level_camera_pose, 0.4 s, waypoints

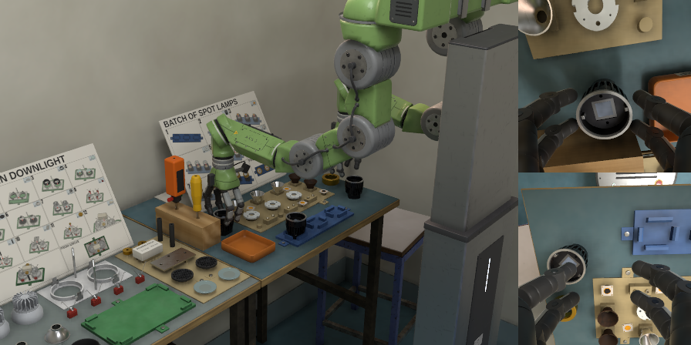R 264 878 2099, 0 100 0, -67 0 -75, 58, tips 18 -37 147, 18 37 147, -18 37 147, -18 -37 147. L -97 938 1894, 0 100 0, 62 0 -78, 57, tips 19 37 146, 18 -37 147, -18 -37 147, -18 37 147. Base. Camera 995, 0 39 92, 100 0 0
R566720775500600500433500425058t500500500i500500500m500500500r500500500 L476735723500600500562500422057t500500500i500500500m500500500r500500500 B500500500

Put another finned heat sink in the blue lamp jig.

R566720775500600500433500425059i500501500m500501500r500499500 L476735723499600500562500422047t500492501i500508500m500508500r500491500
